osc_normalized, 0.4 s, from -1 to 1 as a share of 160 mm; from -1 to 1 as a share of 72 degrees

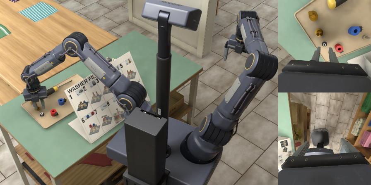R 418 -152 364, 0 0 -100, 0 -100 0, 110. L -60 700 69, 0 0 -100, 66 -75 0, 28. Base. Camera -909 -441 1383, 62 39 -68, 51 -86 -2

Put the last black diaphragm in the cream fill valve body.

[0.000, 0.002, 0.000, 0.000, 0.000, 0.000, -1.00, 0.004, 0.005, -0.190, 0.000, 0.000, 0.000, 0.49, 0.000, 0.000, 0.000]
